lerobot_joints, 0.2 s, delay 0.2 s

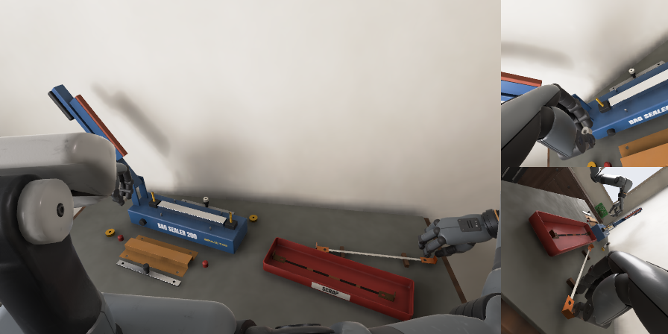R joints 28 77 -7 51 121 -105 -111, 485 -578 61, 28 18 -94, 0 98 19, 14, tips 17 31 124, 25 62 125, 6 62 124, -13 40 67. L joints 29 75 -16 137 58 -85 55, 517 224 162, 4 0 -100, -100 6 -4, 8, tips 17 -34 123, 25 -59 125, 6 -59 124, -13 -41 61. Torso joints 529. Camera -93 -185 673, 83 9 -55, 10 -100 -2
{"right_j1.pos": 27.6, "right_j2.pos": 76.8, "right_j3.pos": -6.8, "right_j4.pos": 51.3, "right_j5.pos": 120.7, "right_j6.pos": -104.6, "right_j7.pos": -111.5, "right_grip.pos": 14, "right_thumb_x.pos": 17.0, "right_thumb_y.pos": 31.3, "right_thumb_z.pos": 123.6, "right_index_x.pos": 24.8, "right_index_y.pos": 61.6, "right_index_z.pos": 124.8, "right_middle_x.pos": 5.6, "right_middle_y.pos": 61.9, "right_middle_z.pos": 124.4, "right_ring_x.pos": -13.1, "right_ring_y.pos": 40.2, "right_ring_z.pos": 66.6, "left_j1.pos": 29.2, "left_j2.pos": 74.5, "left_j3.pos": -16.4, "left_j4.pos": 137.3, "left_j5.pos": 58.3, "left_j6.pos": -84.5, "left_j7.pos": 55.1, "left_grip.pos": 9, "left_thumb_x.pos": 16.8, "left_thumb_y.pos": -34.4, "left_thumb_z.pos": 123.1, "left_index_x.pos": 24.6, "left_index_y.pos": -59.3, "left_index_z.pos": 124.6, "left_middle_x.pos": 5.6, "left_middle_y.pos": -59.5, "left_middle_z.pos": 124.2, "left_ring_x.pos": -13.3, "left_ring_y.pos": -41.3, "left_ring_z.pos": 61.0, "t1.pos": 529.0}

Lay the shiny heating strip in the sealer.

{"right_j1.pos": 27.1, "right_j2.pos": 77.0, "right_j3.pos": -6.6, "right_j4.pos": 50.8, "right_j5.pos": 121.0, "right_j6.pos": -104.7, "right_j7.pos": -111.9, "right_grip.pos": 15, "right_thumb_x.pos": 17.0, "right_thumb_y.pos": 31.0, "right_thumb_z.pos": 123.8, "right_index_x.pos": 24.9, "right_index_y.pos": 62.3, "right_index_z.pos": 125.3, "right_middle_x.pos": 5.6, "right_middle_y.pos": 62.1, "right_middle_z.pos": 125.1, "right_ring_x.pos": -13.1, "right_ring_y.pos": 40.2, "right_ring_z.pos": 66.6, "left_j1.pos": 30.3, "left_j2.pos": 74.7, "left_j3.pos": -17.8, "left_j4.pos": 137.1, "left_j5.pos": 58.1, "left_j6.pos": -84.1, "left_j7.pos": 55.5, "left_grip.pos": 0, "left_thumb_x.pos": 17.1, "left_thumb_y.pos": -37.7, "left_thumb_z.pos": 121.8, "left_index_x.pos": 24.6, "left_index_y.pos": -57.8, "left_index_z.pos": 124.6, "left_middle_x.pos": 5.6, "left_middle_y.pos": -57.2, "left_middle_z.pos": 124.1, "left_ring_x.pos": -13.4, "left_ring_y.pos": -41.1, "left_ring_z.pos": 60.4, "t1.pos": 530.4}
